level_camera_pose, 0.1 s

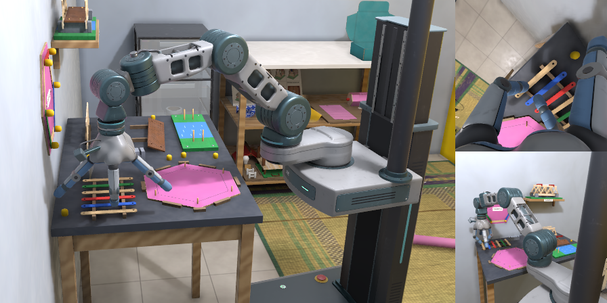R -239 608 1196, 0 100 1, -21 -1 98, 19, tips 0 -19 158, 124 0 138, 0 19 158, -124 0 138. Camera 1442, 2 38 93, 100 -4 0
R440652549500600501479499598019t500500500i500500500m500500500r500500500

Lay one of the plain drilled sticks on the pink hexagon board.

R440654548500600500480500598019t500499499
